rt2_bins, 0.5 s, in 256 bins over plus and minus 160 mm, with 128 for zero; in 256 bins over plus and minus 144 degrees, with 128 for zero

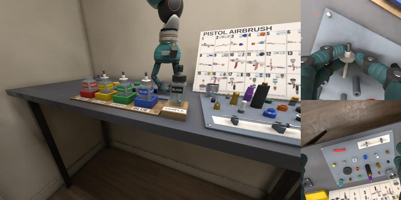R 352 -119 260, 0 0 -100, 0 100 0, 126, tips 0 -75 146, 12 74 147, -12 74 147. L 510 217 36, 3 3 -100, -58 81 1, 12, tips 0 14 146, 12 -15 147, -12 -16 146. Base. Head 34 20. Camera 169 52 122, 77 53 -35, 56 -83 0

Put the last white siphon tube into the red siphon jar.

0 128 128 128 128 128 128 0 128 128 128 128 128 128 128 128 128 127 127 160 128 128 128 255 128 128 128 128 128 128 128 128 128 128 128 128 128 128
